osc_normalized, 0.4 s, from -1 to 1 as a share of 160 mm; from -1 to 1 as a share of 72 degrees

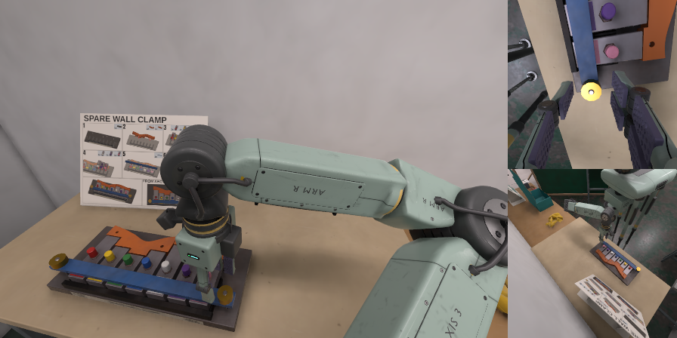R 424 161 110, 0 1 -100, 100 -2 0, 45. Base. Camera 240 28 482, 80 27 -54, 32 -95 0

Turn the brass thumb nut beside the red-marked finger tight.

[0.010, -0.074, -0.139, -0.001, 0.001, 0.035, 0.24, 0.000, 0.000, 0.000]
